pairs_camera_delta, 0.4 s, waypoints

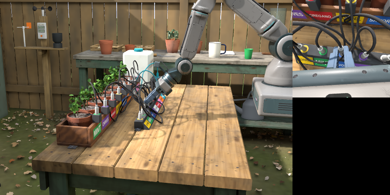R 4 13 1559, -71 68 17, -2 -26 97, 11. Base. Camera 487, 1 -97 -25

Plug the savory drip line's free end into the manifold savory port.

position x=-2 y=+5 z=-4 rotation rx=-0.1 ry=-13.8 rz=-4.0 grip=-11 | base forward=+0 left=+0 turn_left=+0.0
